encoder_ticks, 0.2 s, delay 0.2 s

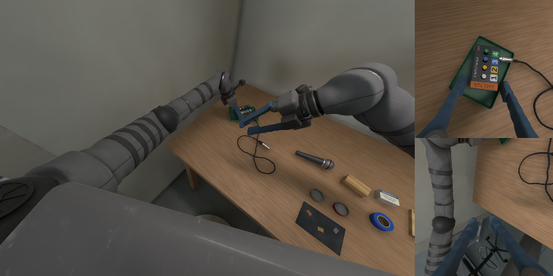R joints 70 50 -59 130 -110 80 -123, 416 -39 1071, 11 66 -74, -1 -74 -67, 27. L joints 63 4 -52 44 -141 81 -53, 735 -5 842, 23 -42 -88, -84 -54 3, 79. Camera 91 18 1417, 57 14 -81, 24 -97 0
2843,2611,1375,3527,794,2960,646,27,2768,2098,1455,2552,445,2966,1446,79

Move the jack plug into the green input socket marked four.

2843,2612,1375,3527,794,2960,646,27,2769,2107,1452,2571,443,2977,1453,80
